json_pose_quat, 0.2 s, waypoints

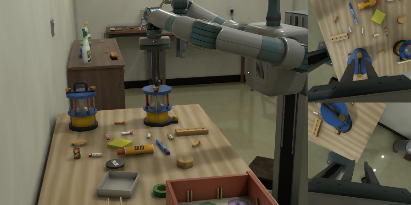R 382 -300 267, 0 0 -100, 16 -99 0, 35. L 580 -71 234, -1 0 -100, 97 -22 -1, 35. Base. Camera 1108 1728 688, -26 -92 -30, -96 28 -3
{"right": {"position": [0.382, -0.300, 0.267], "rotation": [0.001, -0.997, -0.082, 0.000], "gripper": 0.035}, "left": {"position": [0.580, -0.071, 0.234], "rotation": [0.003, -0.782, -0.623, 0.002], "gripper": 0.035}, "base": [0.000, 0.000, 0.000]}

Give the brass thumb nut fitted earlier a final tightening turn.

{"right": {"position": [0.383, -0.300, 0.267], "rotation": [0.001, -0.996, -0.086, 0.001]}, "left": {"position": [0.560, -0.138, 0.243], "rotation": [0.001, -0.579, -0.815, -0.002]}}
